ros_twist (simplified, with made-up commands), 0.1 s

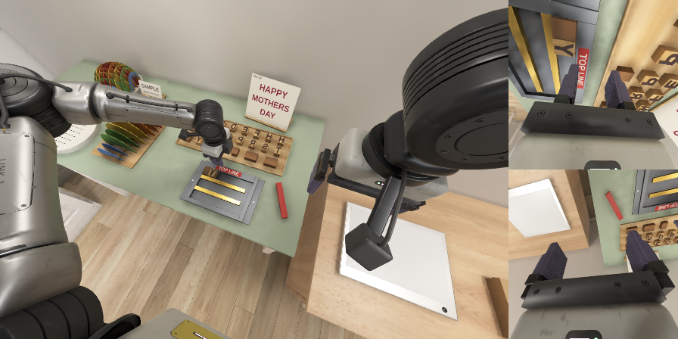R 360 -79 318, 0 0 -100, 0 100 0, 94. L 475 243 72, 0 0 -100, 100 1 0, 43. Camera 220 23 567, 44 17 -88, 36 -93 0

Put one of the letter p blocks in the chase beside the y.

right_twist: {linear: {x: 0.000, y: 0.001, z: 0.000}, angular: {x: 0.00, y: 0.00, z: 0.00}}
right_gripper: {position: 0.094}
left_twist: {linear: {x: 0.220, y: -0.045, z: 0.004}, angular: {x: 0.00, y: 0.00, z: 0.00}}
left_gripper: {position: 0.046}
